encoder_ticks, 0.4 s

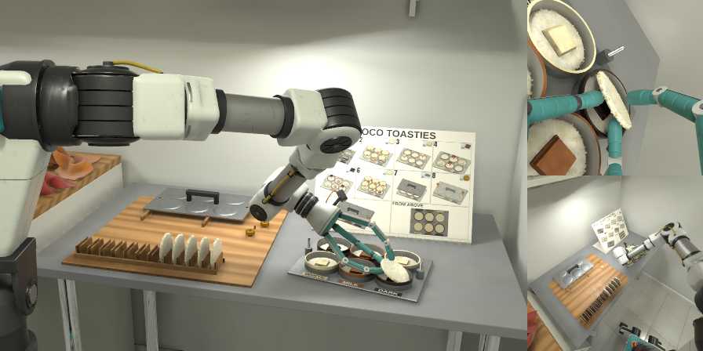R joints 78 71 -122 95 49 -101 -143, 344 -729 810, -40 -78 -48, -88 18 44, 27, tips 0 -20 199, 17 10 200, -17 10 200. Torso joints 347. Base. Camera -831 -408 1421, 95 -4 -32, -3 -100 1
2941,2854,662,3128,2611,894,418,27,0,-20,199,17,10,200,-17,10,200,347,0,0,2048

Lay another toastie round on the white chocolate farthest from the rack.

2967,2864,684,3171,2624,848,420,24,0,-18,199,15,9,200,-15,9,200,347,0,0,2048
